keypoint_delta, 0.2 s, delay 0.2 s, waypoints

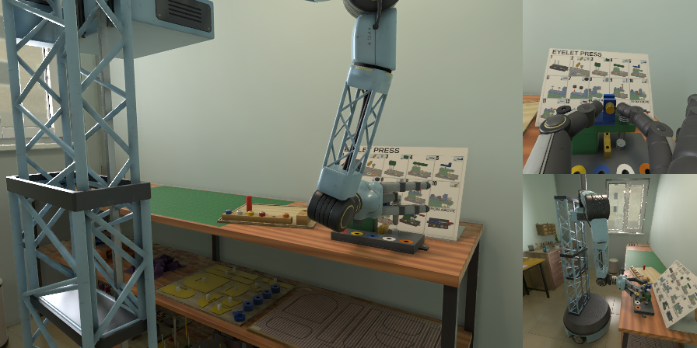R 331 181 1014, 64 0 77, 77 0 -64, 23, tips 0 -24 176, 30 124 157, 0 22 178, -30 124 157. Base. Camera 332, 0 12 99, 100 1 0

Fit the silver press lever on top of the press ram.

R474461492497500503504501498t500500500i500499501m500500500r500499500 B500500500
